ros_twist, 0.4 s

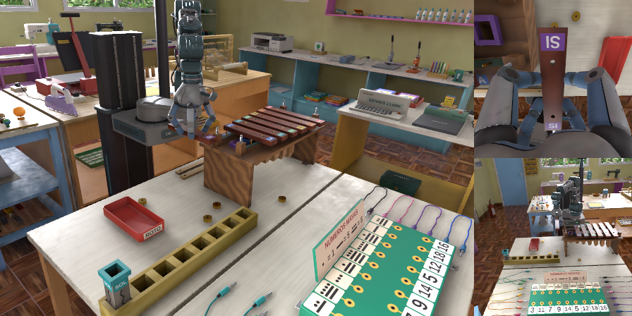R 453 -142 244, 0 0 -100, -72 -69 0, 52, tips 0 -36 156, 35 0 157, 0 36 156, -36 0 156. Base. Camera 1201 -846 642, -56 71 -44, 77 63 5

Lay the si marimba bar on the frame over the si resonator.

twist: {linear: {x: 0.116, y: 0.135, z: 0.102}, angular: {x: -0.01, y: -0.01, z: 0.02}}
gripper: {position: 0.038}
thumb: {thumb_x: 0.000, thumb_y: 0.000, thumb_z: 0.000}
index: {index_x: 0.000, index_y: 0.000, index_z: 0.000}
middle: {middle_x: 0.000, middle_y: 0.000, middle_z: 0.000}
ring: {ring_x: 0.000, ring_y: 0.000, ring_z: 0.000}
cmd_vel: {linear: {x: 0.000, y: 0.000}, angular: {z: 0.000}}
